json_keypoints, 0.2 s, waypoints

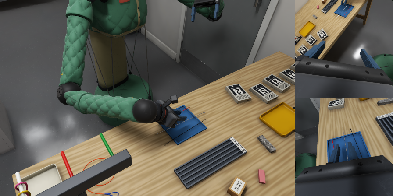R 849 -314 61, 20 80 -57, 97 -24 0, 25. L 586 135 251, 43 -60 -67, -90 -26 -35, 110. Camera 1193 -833 757, -52 49 -70, 68 73 1
{"right": {"points": [825.2, -410.2, 128.9, 826.5, -308.8, 60.8, 870.7, -319.6, 60.8]}, "left": {"points": [534.5, 206.8, 331.8, 527.9, 117.9, 228.5, 645.0, 152.0, 273.4]}}

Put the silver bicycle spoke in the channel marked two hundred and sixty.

{"right": {"points": [829.1, -401.7, 98.8, 831.0, -300.0, 31.1, 875.1, -311.0, 31.1]}, "left": {"points": [534.2, 206.6, 331.9, 527.8, 117.7, 228.6, 644.8, 151.8, 273.7]}}
